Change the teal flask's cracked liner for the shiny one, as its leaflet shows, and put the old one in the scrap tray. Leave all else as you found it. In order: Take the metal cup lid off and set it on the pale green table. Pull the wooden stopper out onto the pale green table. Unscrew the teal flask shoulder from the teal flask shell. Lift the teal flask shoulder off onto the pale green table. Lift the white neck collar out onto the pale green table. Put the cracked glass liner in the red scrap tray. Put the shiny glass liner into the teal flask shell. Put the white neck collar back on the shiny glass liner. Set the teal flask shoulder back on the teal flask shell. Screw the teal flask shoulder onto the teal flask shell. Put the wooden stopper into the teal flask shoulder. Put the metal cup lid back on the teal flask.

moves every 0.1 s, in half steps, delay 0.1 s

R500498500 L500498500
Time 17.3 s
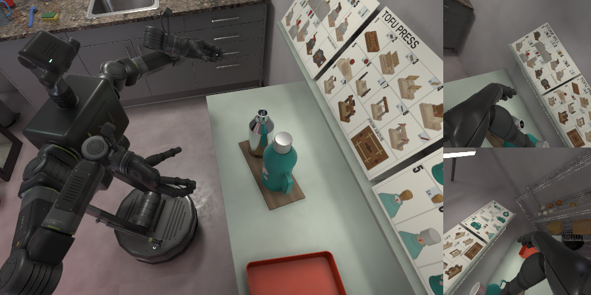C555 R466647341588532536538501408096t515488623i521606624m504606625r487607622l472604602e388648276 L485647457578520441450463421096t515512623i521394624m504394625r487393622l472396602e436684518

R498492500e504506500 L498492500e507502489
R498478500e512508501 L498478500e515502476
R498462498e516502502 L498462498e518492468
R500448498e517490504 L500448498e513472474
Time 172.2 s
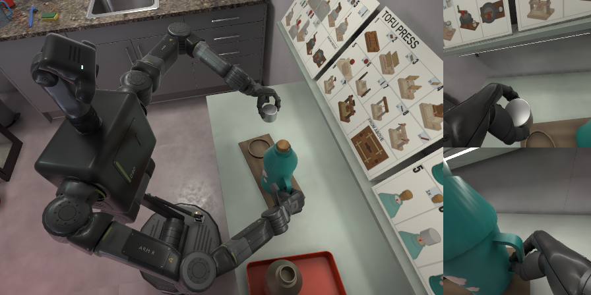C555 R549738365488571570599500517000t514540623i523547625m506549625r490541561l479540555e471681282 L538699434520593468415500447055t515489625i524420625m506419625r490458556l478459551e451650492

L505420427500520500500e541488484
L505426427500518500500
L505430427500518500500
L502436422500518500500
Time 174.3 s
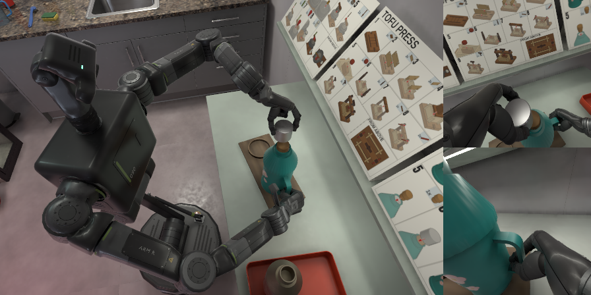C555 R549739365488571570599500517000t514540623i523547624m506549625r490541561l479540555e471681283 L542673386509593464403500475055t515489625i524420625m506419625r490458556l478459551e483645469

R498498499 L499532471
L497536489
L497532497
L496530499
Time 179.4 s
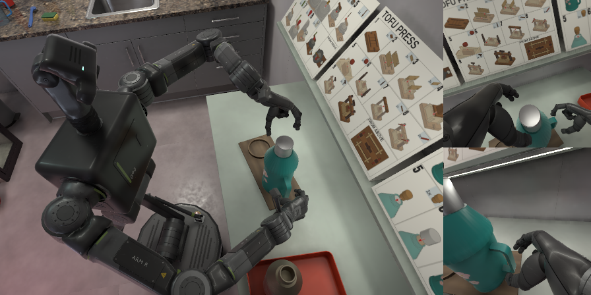C555 R545723353488571570599500517050t515514625i524580625m507580626r490540566l478539559e468669266 L539667390509593463403500475080t515501624i524405626m506406625r490460566l478461559e481644472

R448434470e484424444 L463430521
R459450477e486446461 L469444516
R473468486e488474476 L479466509
Re494492490 L489484503
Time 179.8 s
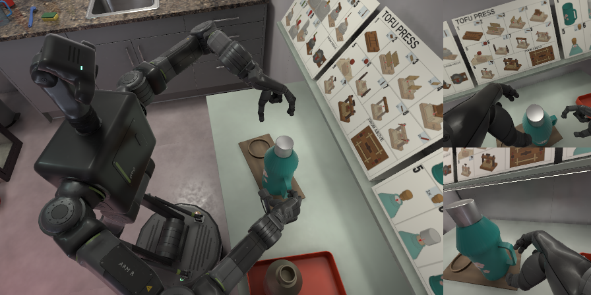C555 R537713348488571570599499517050t515514625i524580625m507580626r490540566l478539559e465657257 L533656393509593463403500475080t515501624i524405626m506406625r490460566l478461559e478639474

R496494499
hold
hold
L496496499
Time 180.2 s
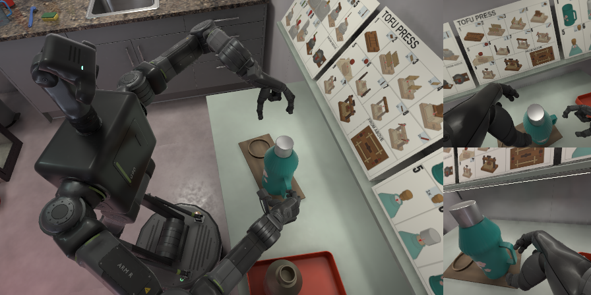C555 R537713348488571570599500517050t515514625i524580625m507580626r490540566l478539559e465657257 L533656393509593464403500475080t515501624i524405626m506406625r490460566l478461559e478638475

hold
R496496499
R494496500
hold
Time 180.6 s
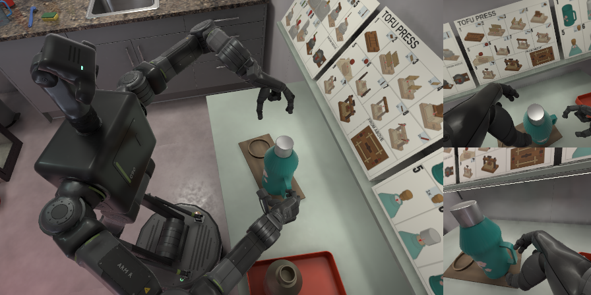C555 R537713348488571570599500517050t515514625i524580625m507580626r490540566l478539559e465656257 L533656393509593464403500475080t515501624i524405626m506406625r490460566l478461559e478638475

hold
hold
hold
hold
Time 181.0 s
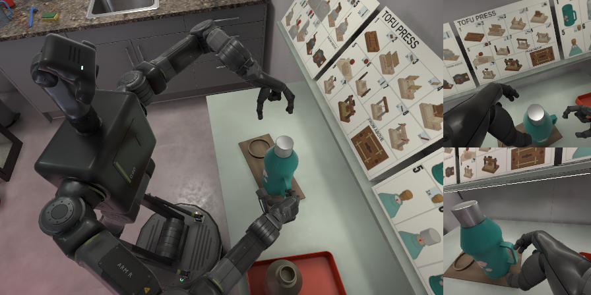C555 R536712348488571570599500517050t515514625i524580625m507580626r490540566l478539559e465656257 L533656393509593464403500475080t515501624i524405626m506406625r490460566l478461559e478638475

hold
hold
hold
hold
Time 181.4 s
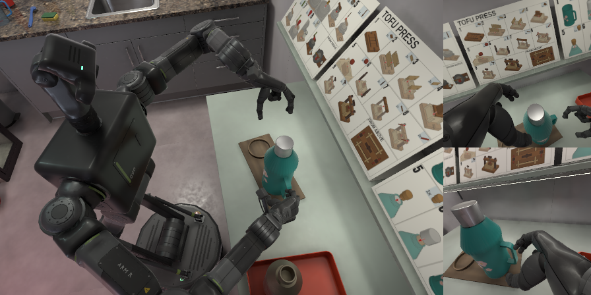C555 R536713348488571570599500517050t515514625i524580625m507580626r490540566l478539559e465656257 L533656393509593464403500475080t515501624i524405626m506406625r490460566l478461559e478638475

done
